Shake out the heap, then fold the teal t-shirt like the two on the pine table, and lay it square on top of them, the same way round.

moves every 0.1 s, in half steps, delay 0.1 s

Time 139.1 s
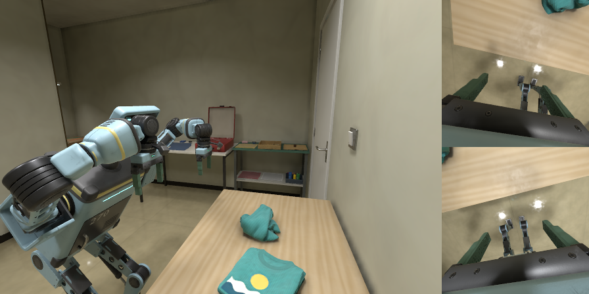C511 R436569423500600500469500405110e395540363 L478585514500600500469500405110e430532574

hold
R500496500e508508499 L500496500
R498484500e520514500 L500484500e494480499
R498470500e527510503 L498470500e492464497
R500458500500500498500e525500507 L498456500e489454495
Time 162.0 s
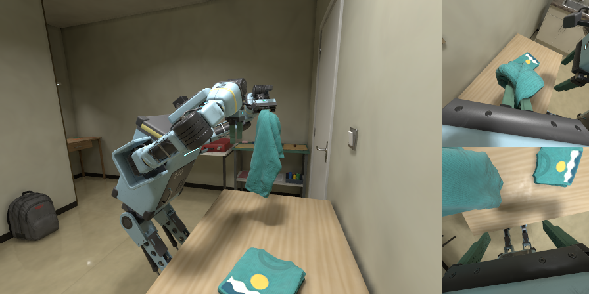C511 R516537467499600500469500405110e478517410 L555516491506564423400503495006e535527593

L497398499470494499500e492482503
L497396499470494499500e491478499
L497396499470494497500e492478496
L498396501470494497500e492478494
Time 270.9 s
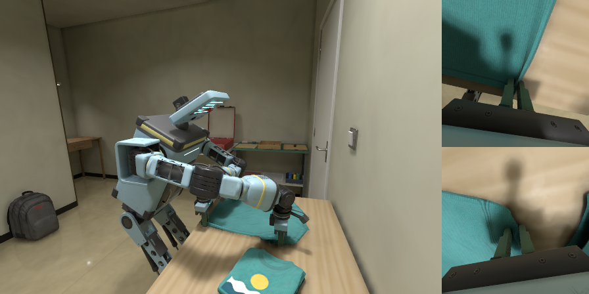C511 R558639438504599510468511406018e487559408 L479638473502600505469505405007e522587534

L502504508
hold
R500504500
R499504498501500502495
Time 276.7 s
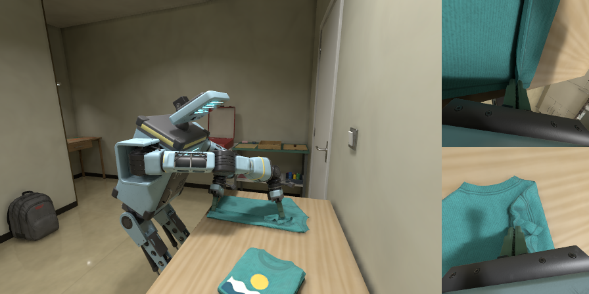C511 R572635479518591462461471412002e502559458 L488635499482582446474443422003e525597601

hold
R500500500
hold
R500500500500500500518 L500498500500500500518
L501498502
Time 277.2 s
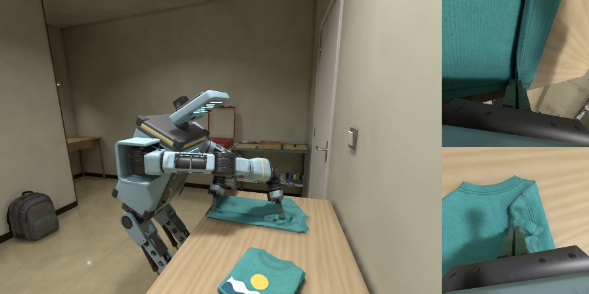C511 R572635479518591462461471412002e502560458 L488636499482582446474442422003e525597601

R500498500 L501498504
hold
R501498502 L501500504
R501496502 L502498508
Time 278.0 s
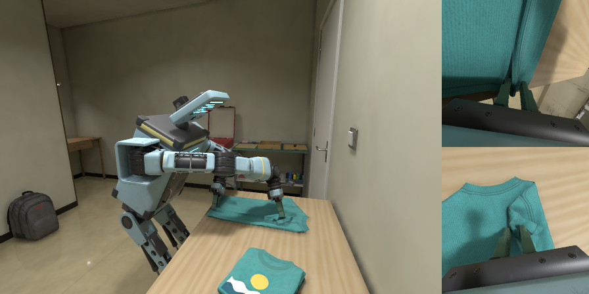C511 R572633480518591462461471412020e502558458 L489634502482582445475442422020e525595605

R495472505502500501500 L517484524504500499500
R494472500504498501500 L525478522508500500500
R494472493509498502500 L534474518512502499500
R495470489511498501500 L545470512516502498500
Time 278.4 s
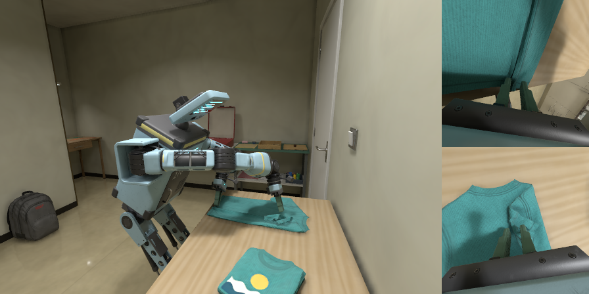C511 R571627481518591463462472412020e502554456 L493630507482583448474445421021e526589610

R493472483511498503500 L555468510518500499500
R491474482511498503500 L565470511520500499500
R490478480513496503500 L572474511520500497500
R491482484511496501500 L577478514515500496500
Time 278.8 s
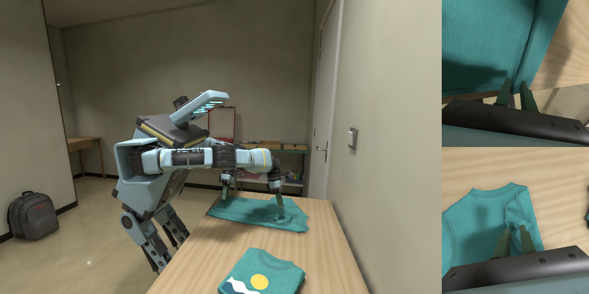C511 R570621478517594471464479409020e501549447 L505624510483590459473456414021e531580608

R492486486507498502500 L578486518512500497500
R490490488505500503500 L579490522509500495500e505472509
R492490488504500501500 L579490522509500493500e505472509
R492492486504500501500 L581492521506500492500
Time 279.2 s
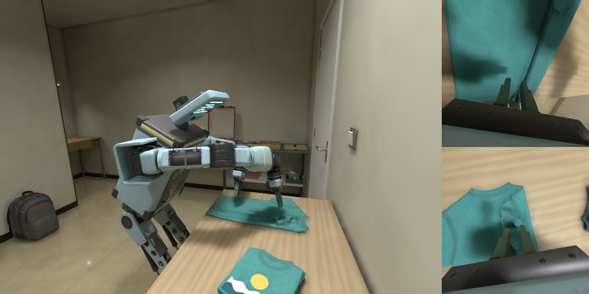C511 R568618475517596478466484407020e500546439 L522620514485594468472465411021e532573608

R492490488504500501500 L583492523506500492500
R493494490504500501500 L582494525507500494500
R491494490504498501500 L582494525507500494500
R491494490505498503500 L582494525507500494500
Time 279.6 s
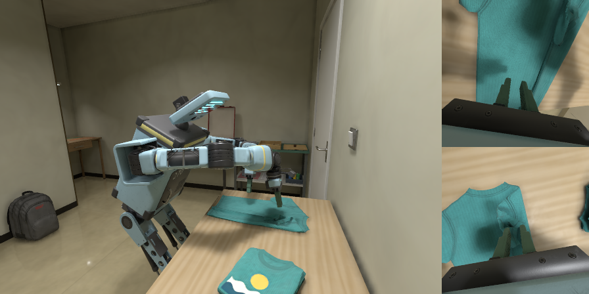C511 R566616472516597481466487407020e499545434 L539618519490596473470471409021e533570610

R493494491505500503500 L582494525507500494500
R493496491504500501500 L579496524507500494500
R494498493 L575498523507500494500e506484492
R495498495504500501500 L569498523507500494500
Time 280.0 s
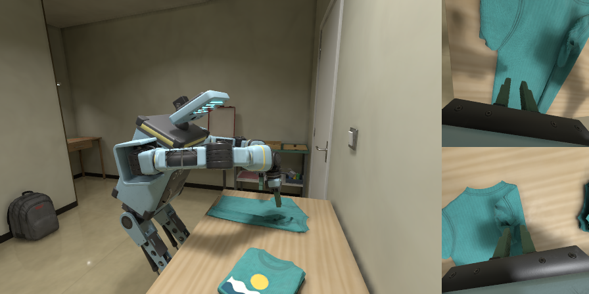C511 R564615470515598484467490406020e498544430 L557617524493597478469477408021e533568609

R495498497504500501500 L564498522505500495500
R495498497 L558500521505500495500
R496498499502498501500 L553498519
L548500516503500497500
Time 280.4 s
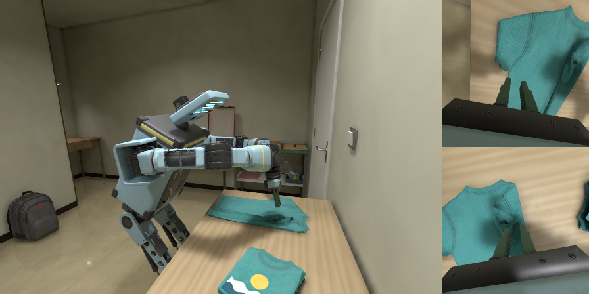C511 R563614469515598487467492406020e497544428 L571617529497598482468482407021e535566607

R498500499502500499500 L542500515503498497500
R498500501502500499500 L535500515503498495500
R498500501 L530500512503500495500
R498500501502500501500 L525500508
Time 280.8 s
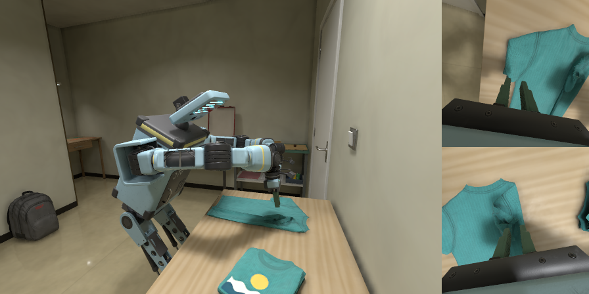C511 R563614469515598488468494406020e496544427 L580616532499599484469484406021e536565604

L520500505502500499500
L514500505
R498500501 L507500504
hold
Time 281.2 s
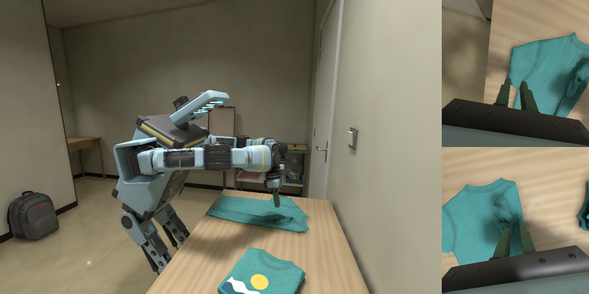C511 R563614469515598489468495406020e496544426 L585616534500599485468486406021e536565603

R500500500
hold
hold
R495500504500500500480 L499500498500502500536
R485502506 L498500494499506498500
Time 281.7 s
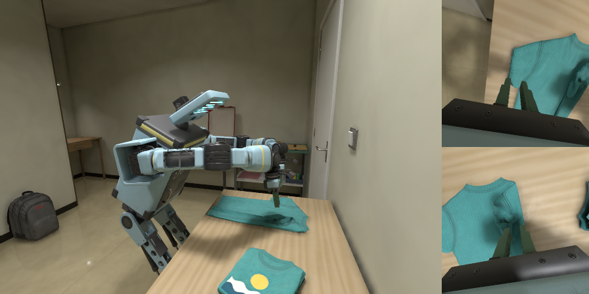C511 R562614469514598489467494406020e496544426 L585616534500599485468486406023e536565603

R472502510502500501500 L497500488501512498500
R460504513503500503500 L496500485501516498500
R445504517503500503500 L494500477501522498500
R432506523503498503500 L490500472501526496500
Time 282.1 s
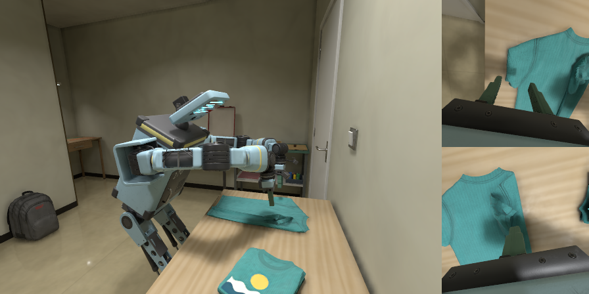C511 R555615472513599491468495405000e495543424 L585616531500599486459487410057e537565601

R425506527504500505500e488488478 L489500468502530493500e507494479
R423508528504500505500e489488482 L487500462502532493500e508492475
R425510527505500505500e492494486 L487500460503534495500
R426512527506500507500 L486502458503534495500
